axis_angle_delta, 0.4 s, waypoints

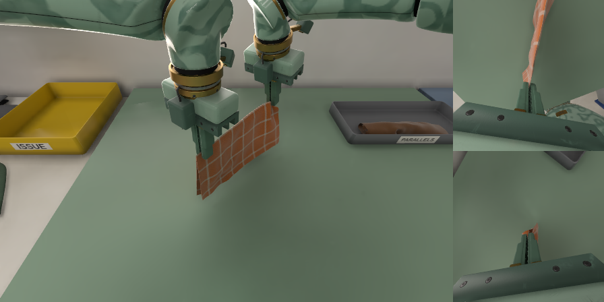R 640 -110 1020, 19 -17 -97, -65 -76 1, 2. L 464 39 1021, 0 0 -100, -65 -76 0, 3. Base. Head 0 44. Camera 188 0 1283, 72 0 -69, 0 -100 0

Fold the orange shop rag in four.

right position: -0.5 1.6 1.8; rotation: 0.03 0.07 1.00 15.9; gripper: 0.0
left position: -3.7 -3.7 2.0; rotation: 0.00 -0.01 1.00 15.8; gripper: 0.6
base: 0.0 0.0 0.0
head: 0.0 0.1
